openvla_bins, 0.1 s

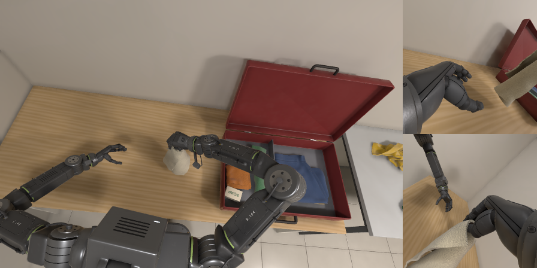R -130 54 891, -47 26 84, -82 -49 -30, 0, tips 11 30 103, 17 37 104, 3 40 106, -11 39 103, -23 40 92. L -387 107 1029, 86 34 39, -14 88 -45, 59, tips 12 -3 104, 18 -75 105, 3 -75 105, -11 -76 102, -23 -78 91. Base. Camera 1965, 12 -44 -89

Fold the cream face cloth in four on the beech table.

124 132 127 128 124 115 0 128 128 128 128 128 128 128 128 128 128 128 128 128 128 128 134 127 130 127 138 119 188 128 128 128 128 128 128 128 128 128 128 128 128 128 128 128 128 128 128
